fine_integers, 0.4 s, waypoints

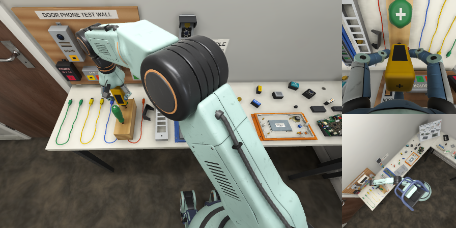R 452 422 169, 1 0 -100, 49 87 1, 40, tips 0 -28 145, 25 16 146, -23 13 145. Base. Camera 42 209 682, 52 -1 -85, -1 -100 0
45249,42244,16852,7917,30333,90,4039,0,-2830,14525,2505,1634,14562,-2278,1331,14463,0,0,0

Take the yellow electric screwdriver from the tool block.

45266,42250,20928,7914,30330,103,2577,0,-31,13069,-897,-864,12162,840,-534,12406,1,-2,0
